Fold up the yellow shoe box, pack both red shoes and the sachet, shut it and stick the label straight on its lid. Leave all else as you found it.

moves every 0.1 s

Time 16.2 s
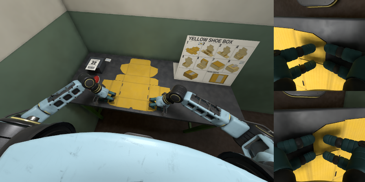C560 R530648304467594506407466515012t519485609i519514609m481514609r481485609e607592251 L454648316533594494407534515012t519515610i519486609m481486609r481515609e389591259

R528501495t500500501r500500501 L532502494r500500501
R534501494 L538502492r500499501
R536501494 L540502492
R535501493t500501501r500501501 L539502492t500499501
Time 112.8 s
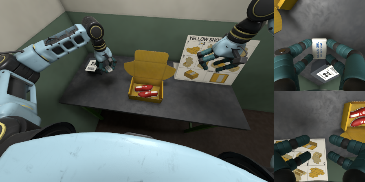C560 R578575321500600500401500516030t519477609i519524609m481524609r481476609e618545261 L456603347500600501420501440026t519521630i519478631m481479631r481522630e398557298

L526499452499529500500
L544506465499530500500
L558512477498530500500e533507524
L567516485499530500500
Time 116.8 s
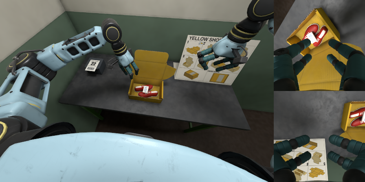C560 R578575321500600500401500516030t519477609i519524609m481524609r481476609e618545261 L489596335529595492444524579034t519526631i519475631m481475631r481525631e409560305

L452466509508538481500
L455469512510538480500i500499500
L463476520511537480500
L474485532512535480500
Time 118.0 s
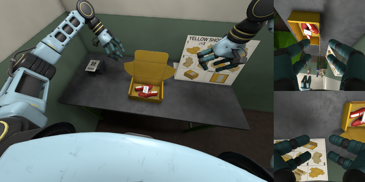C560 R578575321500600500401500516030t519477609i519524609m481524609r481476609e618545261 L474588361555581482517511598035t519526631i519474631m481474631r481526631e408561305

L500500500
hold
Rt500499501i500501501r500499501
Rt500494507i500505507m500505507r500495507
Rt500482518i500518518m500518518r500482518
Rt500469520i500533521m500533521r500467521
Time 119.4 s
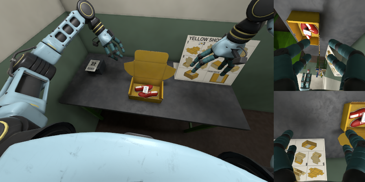C560 R578575321499600500401499514098t518443632i519557631m481559632r481442632e618546261 L474588361555581482516511598035t519526631i519474631m481474631r481526631e409561305

R495504509502479508500t500510499i500489499m500490499r500511499
R493507513503470512500t500510500i500488500m500490500r500511500
R491509517505463515500t500511500i500488500m500489500r500511500
R490510519507460516500t500512500i500487500m500489500r500512500
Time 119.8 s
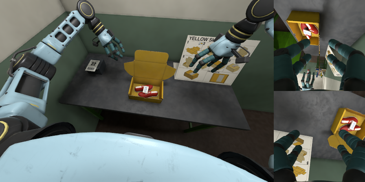C560 R575578326486599500403486480073t518455631i519544631m481547632r481454631e618548262 L474588361555581482516511598035t519526631i519474631m481474631r481526631e409561305

R489510520510458517500t500511500i500488500m500489500r500511500
R489510520512458517500t500511500i500488500m500489500r500511500
R489510520514458517500t500512500i500488500m500489500r500512500
R490511520516459517500t500510500i500494500m500489500r500512500e494511509
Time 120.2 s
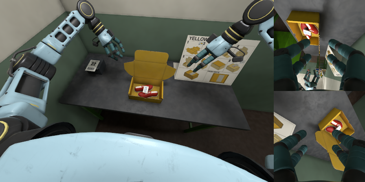C560 R571581333466594501427474436046t518469631i519531631m481535632r481467631e616552264 L474588361555581482516510598035t519526631i519474631m481474631r481526631e409561305

R489511520518459517500t500505500i500495500m500490500r500505500
R489511521520461517500t500503500i500496500m500495500r500505500
R488512522520464516500t500502499i500497499m500498499r500503499
R487513523519470514500t500507498i500492498m500493498r500509498
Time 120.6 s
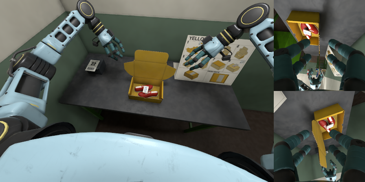C560 R567585340449586500467480408037t518474631i519527631m481528631r481473631e614556267 L474588361555581482516510598035t519526631i519474631m481474631r481526631e408560305

R488512521515478510500t500501500i500499500m500498500r500502500
R488511518510486506500t500503500i500496500m500495500r500504500 L501501498t500496500i500504500m500504499r500496500
R486516511506493503500i500499500m500498500 L507509497t500495499i500508499m500509498r500492499
R482522505t500507498i500490497m500489497r500511497 L513519494t500496500i500504500m500505500r500496500
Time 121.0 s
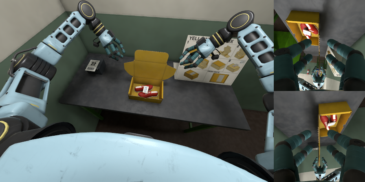C560 R563589346442582500484489402030t518477631i519523630m481524631r481477631e610559272 L475589361555581482516511598027t519522630i519478630m481479630r481522631e409561305

R479528501t500501500i500499500m500498500r500501500 L519527493t500499500i500501500m500501500
R478530499t500506498i500491498m500490497r500510497 L521531492t500494499i500508498m500508498r500492498
R480527499500500500500t500502501i500500502m500499501r500500501 L519528493t500497500i500503500m500502500r500497500
R483523499t500502501i500499501m500499501e495507503 L515523493t500494498i500509497m500510497r500491497
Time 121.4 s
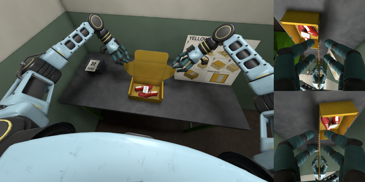C560 R556599346442581501484489402019t519482630i519518630m481517629r481484629e608564272 L482599359555581482516511598018t519518630i519483630m481483630r481517630e410565304

R488515499t500503500i500494499m500494499r500506499 L510516495t500500501i500499501m500499501r500501501
R493509499t500499501i500501501m500502501r500498501 L506509496t500496499i500507498m500507498r500493498
Rt500506499i500491498m500492498r500508498 L503504498t500503502i500496502m500497502r500503502
Rt500499501i500503502m500503502r500496502 Lt500501501i500497502m500496502
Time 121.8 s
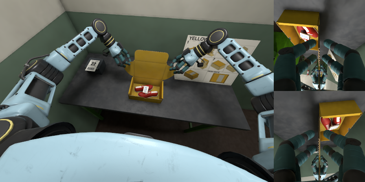C560 R554602346442581501484489402013t518485630i519514630m481514630r481486630e607565273 L484602358555581482516511598015t519517630i519485630m481486630r481514630e411567304

Rm500503501 Lt500502501m500495502
Li500498501r500503501
hold
Rt500499500i500501500r500499500
Rt500505500i500494500m500496500r500506500 Lt500495500i500505500m500505500r500495500
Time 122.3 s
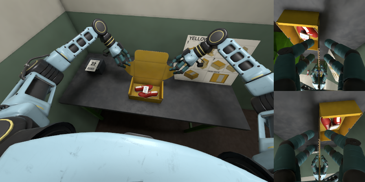C560 R554602346442581501484489402019t518482631i519518631m481518631r481482631e607565273 L484602358555581482516511598019t519518631i519482631m481482631r481518631e411567304

Rr500506500
Rt500505500 Lt500495500i500505500m500505500r500495500
Rt500505500i500494500m500495500r500506500 Lt500495500i500505500m500505500r500495500
Rt500505500i500494500r500506500 Lt500495500i500505500m500505500r500495500
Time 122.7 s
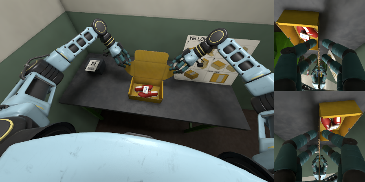C560 R554602346442581501484489402007t518488631i519512631m481514631r481488631e607565273 L484602358555581482516511598008t519512631i519488631m481488631r481513631e411567304

Rt500505500i500494500m500496500r500506500 Lt500495500i500505500m500505500r500495500
Rt500505500i500494500m500495500r500506500 Lt500495500i500505500m500505500r500495500
R499500498t500501499i500499499r500501499 Lt500495500i500505500m500505500r500495500
R499500497500503500500t500500499i500499499m500495500r500500499 L500499497500496500500t500496498i500507497m500507497r500494497
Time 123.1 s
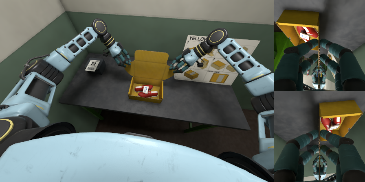C560 R554602346442582501484489402000t518492632i519508632m481509631r481492632e607565273 L484602358555581482516511598000t519507632i519491632m481491632r481508632e411567304

R498500495500509499500t500503499i500495498m500499499r500504498 L500499495500491501500t500489493i500519489m500519489r500483490
R498499493500515498500t500511496i500484493m500489494r500516493 L500499492501485502500t500482489i500528481m500529481r500473482e483498491
R497499490500520498500t500518491i500474485m500479487r500527485 L499498490501480502500t500481488i500529480m500529480r500472481
R496498488500523498500t500522487i500468479m500471481r500532479 L499498488501477502500i500527482r500473482
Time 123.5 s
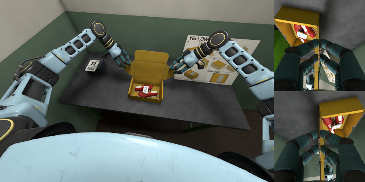C560 R553602345444583509470490405000t518493631i519507631m481508630r481494631e611565268 L484602356556583490502510599000t518507630i519494630m481493631r481506630e406567301

R495498488500525498500r500530481 L500498487500475502500m500528481
R495498488499526498500t500521488r500529481 L502498487500473502500
R494498489499527498500 L503498487500473502500
R493498489499527498500 L504498487500473502500
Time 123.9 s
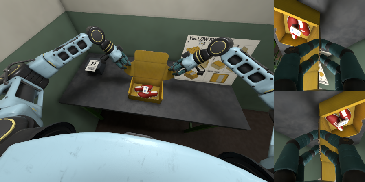C560 R552602342451584523444491418000t518494631i519506631m481508630r481495631e616564262 L484602353554584507473509596000t518507630i519494630m481493631r481506630e399566297

R492498490500527498500 L505498488500473503500
R490498490500527498500 L506498488500472503500
R490498491500528498500e501495500 L507498489500472502500
R489498492499528498500 L507498489501472502500
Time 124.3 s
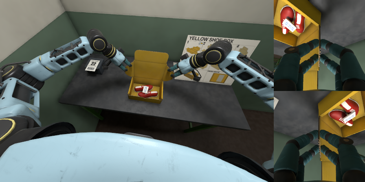C560 R550601340463586537421493439000t518494631i519506631m481508630r481495631e617563260 L486601350546586523445507583000t518507630i519494630m481493630r481506630e397565295

R488498493499528497500 L508498490501473502500
R488499494499527497500 L509498490501473503500
R488499495500527497500 L510498491500472503500
R488499496500528497500 L511498492500472502500
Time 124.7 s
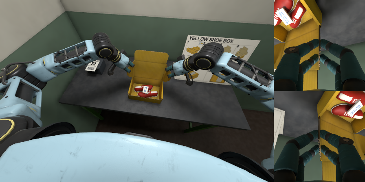C560 R547601338479587545406495466000t518494631i519506631m481508630r481495631e616562263 L488601348534587536422505562000t518507630i519494630m481493630r481506630e400566298

R487499497500528497500 L511499493501472502500
R487499498500528497500 L511499494501473503500e528501518
R487499498500527497500 L512499494501473503500
R487499499500527497500 L512499495501473503500
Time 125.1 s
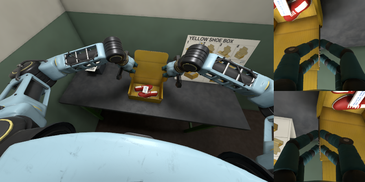C560 R543601337496587549400498496000t518494631i519506631m481507630r481495631e610564271 L491601346519587545406502535000t518506630i519494630m481494630r481506630e407567303

R488499500500526497500 L512499496501474503500
R490500500500520498500t500511495i500483492m500484492r500516492 L509499497501480502500t500491495i500514492m500515492r500485492
R495500500500510499500t500499500i500499500m500501500r500501500 L505499498500490501500t500501500i500501500m500501500r500500501
R500499499500499500500t500498500i500502500m500502500r500498500 L500499498500501500500t500502500i500498500m500498500r500502500
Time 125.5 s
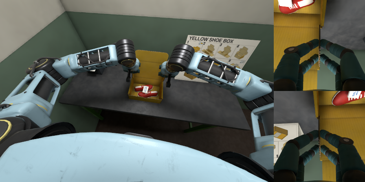C560 R541601337510587548402500520000t518493631i519507632m481508630r481494631e603565277 L493601345506587549401500512000t518508630i519493630m481493631r481507631e416567307

R504499498500491501500t500496500i500504500m500504500r500496500 L496499499500509500500t500504500i500496500m500496500r500504500
R507498498500485501500t500490500i500512499m500511500r500489499 L493498500500516499500t500510500i500488500m500488500r500510499
R508496497500480502500t500481499i500519499m500519500r500479498 L491496500500520498500t500519500i500482500m500482500r500519499
R510494496500477502500t500480498i500516499m500514500r500482499 L489494499499522498500t500520500m500485500r500516500
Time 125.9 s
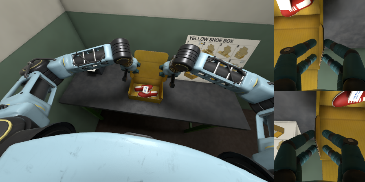C560 R542600337504587549400499509012t518485631i519513631m481514631r481487631e607564273 L492601345512587548403500523012t518515630i519487631m481487631r481514631e411567304

R511492495500476502500t500484498i500510500r500489500 L487492499499523498500t500516499r500510500
R513490495501476503500t500491499r500497500 L486490499499524498500i500496500m500496500r500503500
R515489496501476503500t500502501i500501500 L485488501500525497500t500498500
R516488496501476503500t500507501r500501500 L484487501500525497500t500493501
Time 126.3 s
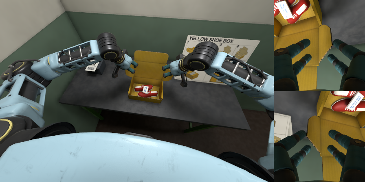C560 R546598336487587547402496479043t518467630i519526631m481526631r481473631e614562265 L488598345527587541414503551043t519534630i519474631m481474631r481526631e402565299

R516487497501476503500t500507501 L484487502500524497500
R518490498502476504500 L483490504501524496500t500496501
R520496501503476505500 L482496508501523494500
R522503505505477506500 L481503512503523492500t500499500
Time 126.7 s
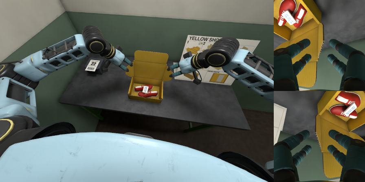C560 R551595335471585543412493453036t518473631i519526631m481526631r481474631e619560257 L483595347541586531431507572036t518527631i519474631m481474631r481526631e394563294

R523508508507478508500 L480508516504522490500
R525512510509479509500 L479512518505521488500
R526514512509480510500 L479514519505521488500
R526515512509480510500e503505489 L479515519506520488500
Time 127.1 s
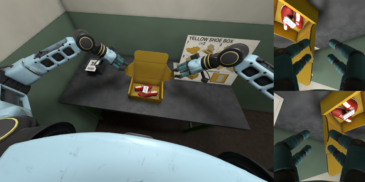C560 R558598338452578540427489433036t518473631i519526631m481526631r481474631e622562250 L477598352558578522452511587035t518526631i519474631m481474631r481526631e389564288

R525515512509480510500 L480515519506520488500
R521515513509479510500 L485515518505521488500
R513515512508479510500 L492515516504521488500
R503513512507479510500 L502514513503521488500
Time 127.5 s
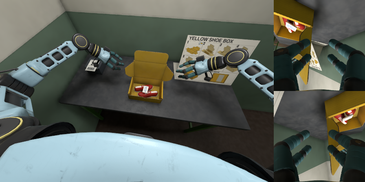C560 R565603343435569533446489417036t518473631i519526631m481526631r481474631e621565251 L472603358572569511475511596035t519526631i519474631m481474631r481526631e391568288

R493512512506479509500 L510513509502521489500
R488510510505482508500 L514510505502518491500e526513520
R487508507504486507500 L514507502501514493500e522509516
R491505504503491505500 L510504501501509495500e516505512
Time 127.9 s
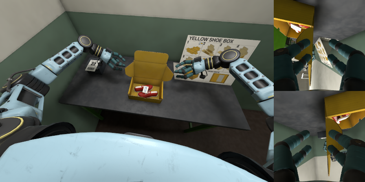C560 R562606346423560521466489407036t518473631i519526631m481526631r481474631e616571258 L476607360580560496497511599035t518526631i519474631m481474631r481526631e398573293

R495502501 L506502499
L502500499501502499500
hold
hold
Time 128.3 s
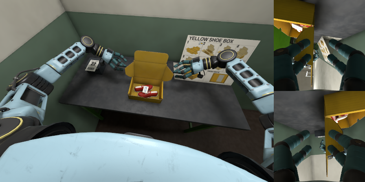C560 R561607347420558519470490405036t518473631i519526631m481526631r481474631e614572260 L477607360581558492502510599035t519526631i519474631m481474631r481526631e400574295

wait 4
R501499499
hold
hold
hold
R490499495501500499500 L507499493501500500500
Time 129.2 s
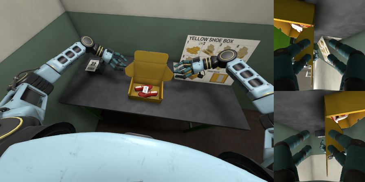C560 R561607347421558519470490405036t518473631i519526631m481526631r481474631e614572260 L477607360581558492502510599035t518526631i519474631m481474631r481526631e400574295

R482499490502500499500 L512499487502501500500
R479498487 L514499484
R482498487 L512498484
R486498489 L510498485501500499500
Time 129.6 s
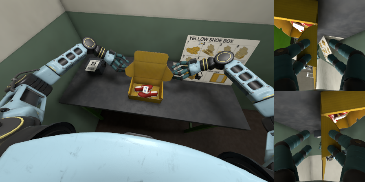C560 R556607344421558520470492405036t518473631i519526631m481526631r481474631e616572258 L481607356581559493503508600035t518526631i519474631m481474631r481526631e399574293

R486499491 L510498486
R485499492m500501501 L512499487
R483499493 L514498488
R482499495 L516499490
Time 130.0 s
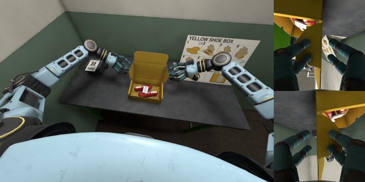C560 R551606341421558520470492405036t518473631i519526631m481525631r481474631e616572256 L485607352581558493503508600035t518526631i519474631m481475631r481526631e398574292

R481499498 L517499492m500498500
R480499500m500503501 L519499493m500498501
R479499501t500504500i500495500m500497500r500504500e495500509 L520499494t500495500i500504500m500503501r500496500
R478499500 L521499493
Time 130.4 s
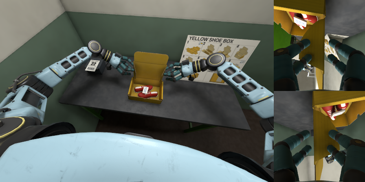C560 R545606341421558520470492405035t518474631i519525631m481525631r481475631e615573258 L491606350581558493503508600034t519525631i519475631m481476631r481526631e399575293

R478499499t500510500i500490500m500490500r500510500 L521499492t500490500i500510500m500509500r500490500
R480499499t500501499i500497499m500497499r500503499 L519499493t500498499i500504499m500504499r500496499
R483499501t500504498i500492497m500491497r500510497 L515500496t500497499i500507498m500508498r500492498
R487500504t500500499i500497498m500495498r500504498 L513500499t500498499m500507497
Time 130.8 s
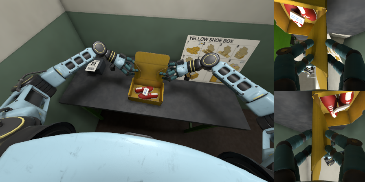C560 R538606341421558520470492405023t519479630i519518630m481519630r481481630e613573260 L497606349581558493503508600021t519520630i519482630m481480631r481521631e402576294

R492500508t500505499i500493498m500492498r500507498 L510500504t500493499i500508498m500511497r500489497e509499508
R496500510t500505500i500494499m500493499r500507499 L508500508i500508498m500511497r500489497
R499500511t500505499i500494498m500493498r500507498 L505500510t500494499i500507498m500511497r500489497
R500500508t500505499i500493498m500493498r500508498 L503500507t500494498i500507498m500512496r500488496
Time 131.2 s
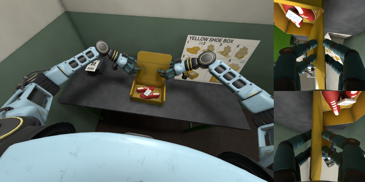C560 R537606344421558519470491405010t519484629i519511628m481512628r481487629e611574263 L499607351581558493503508600007t519514629i519490628m481486630r481516630e404576297

Rt500506499i500493498m500492498r500509498 L502499504t500494498i500507498m500512496r500488496
Rt500505499i500494498m500491497r500509497 Lt500494498i500506498m500512495r500488495
Rt500505498i500494498m500489496r500510496 Lt500495499i500506498m500513495r500487495
Rt500506498i500493497m500488495r500511495 L500499498t499495499i500506498m500514495r500487495
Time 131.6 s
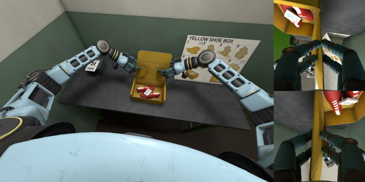C560 R537606346421558520470492405004t519487629i519508627m481511629r481489629e611574264 L500607352581558493503508600000t519509628i519495626m481490629r481511629e405576297

Ri500492497m500487495r500512495 Lt499494498i500507497m500514494r500487495
Rt500507497i500492496m500485493r500513494 Lt499494498i500507497m500514494r500487494
Rt500508497i500491496m500484493r500514494 Li500508496m500514493r500485493
Rt500509496i500490495m500483492r500515492 Lt500493497m500516492r500484492
Ri500489494m500482491r500517492 L500499499500500500500t500492496i500510494m500517491r500483491
Rt500510496i500488494m500481491r500518491 Lt500492496i500510494m500518490r500482490
Rt500511495i500487493m500480489r500519490 Lt500491496i500511494m500519490r500481490
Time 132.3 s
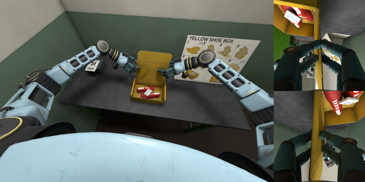C560 R537606346421558520470492405002t519488629i519506627m481511628r481489629e611574264 L500607352581558493503508600000t519508628i519497626m481493629r481509629e405576297

R499500500t500505498i500493497m500490496r500510496 Lt500495498i500506497m500510496r500490496
R500500501t500499500i500501500m500501500r500499500 L500499501t500499500i500501500m500499500r500501500
R501500502t500498500i500502500m500502500r500498500 L500499502t500503500i500497500m500498500r500502500
R502500503t500496500i500504500m500504500r500496500 L500499504t500504500i500496500m500496500r500504500
R503500502t500490501i500513502m500511501r500490501 L498499502t500511501i500487502m500488500r500511500
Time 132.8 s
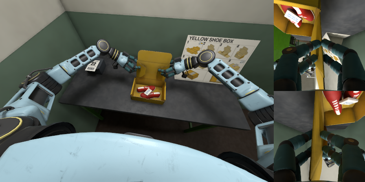C560 R537607347421558520470492405008t519485629i519509627m481514629r481486629e610574265 L500607353581558493503508600000t519511628i519495626m481489629r481514630e406576298

R503499498t500489502i500518503m500514502r500488502 L496499499t500516502i500483504m500483501r500515501
R505499493i500516503m500515502 L492499494i500483504m500482501r500515501
R508499487i500509502m500512502 L487499490i500488503m500485501r500507501
R517499483m500508501 L477499490i500493502m500489501r500501501
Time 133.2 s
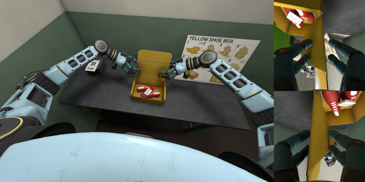C560 R539606345421558520470492405034t519475631i519525630m481530631r481476631e611574263 L497606352581558493503508600031t519526630i519478630m481470630r481527631e404576296

R530499482t500499500r500498500 L464499494i500496501
R543499485501500500500e516491478 L452497500m500502500r500499500
R553497490501500499500m500499500 L442495506t500500501i500498500m500506500
R551493499504502497500t500498500i500502500m500497500r500497500 L444491511500501501500t500496501i500505500m500505500r500495500
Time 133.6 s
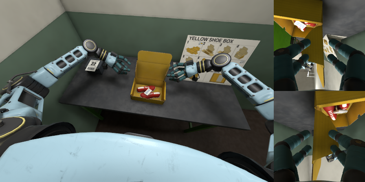C560 R553606341422558521469493405035t519474631i519526631m481532631r481474631e617572256 L481606352581558494502508600035t519526631i519475631m481470631r481526631e397574291

R540486511509504493500m500496500r500498500 L455488515501502502500i500505500m500505500
R524478525515506488500 L477489522503504504500t499495500m500505500r500495500
R507470537520508482500 L503494532504507507500t499494500i500505500r500495500e530493530
R496463546523510478500 L525500539505509509500t500494500i500505500m500505500r500495500
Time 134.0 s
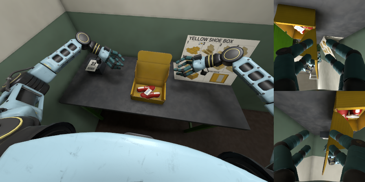C560 R561599349432564536464513408039t519472631i519528631m481529631r481472631e619568255 L475603360578562491507505600022t518519631i519481631m481475631r481520631e398572294

R489459551524511476500 L541504541506509511500t500495500i500505500m500505500r500495500
R485457552525511475500 L551505534506508510500t500494500i500505500r500495500
R481456550524511473500 L559503521505506508500t500495500i500505500m500504500r500495500
R476454545524511472500 L563502507t500495500i500505500m500504500r500495500
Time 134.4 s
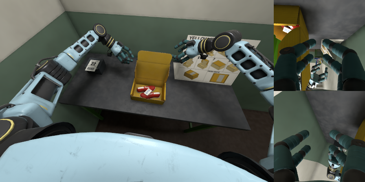C560 R558589364453568557462542418039t519472631i519528631m481529631r481472631e614563264 L488605370572569487516502599011t518513631i519486631m481479631r481515631e417569306

R469451539522512471500e471475543 L565500497503501503500t500494500i500505500m500504500r500495500
R461451530521512470500 L558500492t500494500i500505500m500504500r500495500
R455453520519512469500 L546499491t500494500i500505500m500504500r500495500
R452459504518512469500 L531499493i500505500m500504500r500495500e516496504
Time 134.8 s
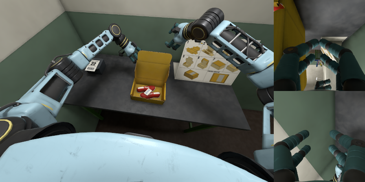C560 R546572377487563577474573436039t519472631i519528631m481529631r481472631e605555277 L508605369569571488517500599000t518506631i519492631m481484631r481509631e428569310

R450467486516512470500 L517499495t500497500i500505500m500504500r500495500e510497503
R450475470513511475500 Lm500504500r500496500
R452481460509508481500 Lm500504500
R458487460506505488500 Lm500504500
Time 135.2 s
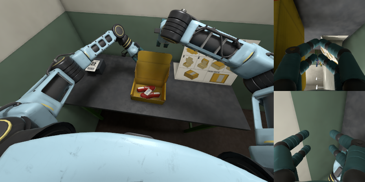C560 R531564368511552585489585449039t519472631i519528631m481529631r481472631e593549286 L511605368570571488517500599000t518506632i519493632m481489631r481505631e430569310

R468491466 Lt500495498i500507497m500504499r500495498
R479495476 Lt500489494i500517491m500513494r500486492
R489497486 Lt500482489i500527483m500522487r500476485
Lt500478486i500532478m500527482r500472480
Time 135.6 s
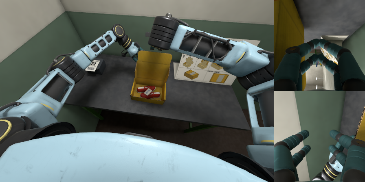C560 R525563361514550586492587451039t519472631i519528631m481529631r481472631e588547289 L511605368570571488517500599000t518504631i519494631m481491630r481502630e430569310

Lt500479487m500527483r500473481
Lt500480488m500526484
hold
R501501499 L501499498
R508506498500501500500 L509499495500501500500
R515513496500502500500 L516499491500502500500
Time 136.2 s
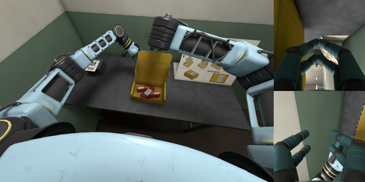C560 R525563361514550585492587451039t519472631i519528631m481529631r481472631e588547289 L512605368570571488517500599000t518504631i519494631m481492630r481502630e431569310

R515517495 L516499490
R510517495 L510499491
R504514495 L503499493
R500510493
